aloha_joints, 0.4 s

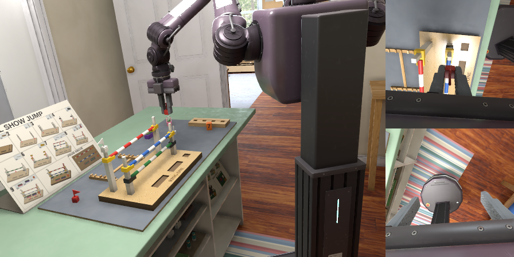R joints 122 36 -106 113 -84 25 165, 419 -136 1099, 0 0 -100, 0 -100 0, 110. L joints 133 -10 111 134 52 23 -66, 264 433 1036, 0 0 -100, -55 -83 0, 17. Torso joints 765. Base. Camera -910 471 1379, 93 -10 -34, -15 -98 -11
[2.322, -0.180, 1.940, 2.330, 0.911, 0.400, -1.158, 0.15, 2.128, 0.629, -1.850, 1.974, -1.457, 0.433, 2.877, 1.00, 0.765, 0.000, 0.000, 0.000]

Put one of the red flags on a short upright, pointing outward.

[2.285, -0.157, 1.967, 2.326, 0.900, 0.350, -1.160, 0.09, 2.130, 0.631, -1.848, 1.977, -1.458, 0.434, 2.878, 1.00, 0.765, 0.000, 0.000, 0.000]
